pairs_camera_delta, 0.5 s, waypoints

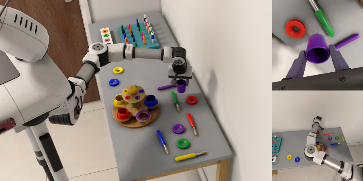R 226 -37 1858, 15 53 83, -98 -6 21, 50. Base. Camera 1334, -10 -74 -67

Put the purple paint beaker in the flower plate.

position x=-83 y=+55 z=-88 rotation rx=-2.7 ry=-15.1 rz=-13.4 grip=-10 | base forward=+0 left=+0 turn_left=+0.0
